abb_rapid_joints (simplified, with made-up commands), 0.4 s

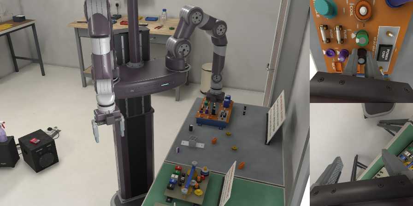R joints 16 21 20 129 0 11 -16, 320 -260 245, 0 0 -100, 0 100 0, 94. L joints 89 24 81 75 -39 0 -102, 63 434 59, 0 0 -100, 79 62 0, 20. Torso joints 909. Base. Camera 1322 -489 938, -81 35 -47, 40 91 -1
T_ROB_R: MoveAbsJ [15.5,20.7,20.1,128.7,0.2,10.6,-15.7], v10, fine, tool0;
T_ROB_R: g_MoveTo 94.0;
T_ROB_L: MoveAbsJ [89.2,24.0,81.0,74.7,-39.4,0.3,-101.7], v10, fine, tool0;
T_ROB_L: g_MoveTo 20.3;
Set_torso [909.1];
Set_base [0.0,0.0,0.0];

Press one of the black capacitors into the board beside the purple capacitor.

T_ROB_R: MoveAbsJ [15.2,20.5,20.1,128.8,-0.2,10.6,-14.9], v10, fine, tool0;
T_ROB_L: MoveAbsJ [89.2,26.5,81.5,71.7,-39.5,0.3,-101.6], v30, fine, tool0;
T_ROB_L: g_MoveTo 0.0;
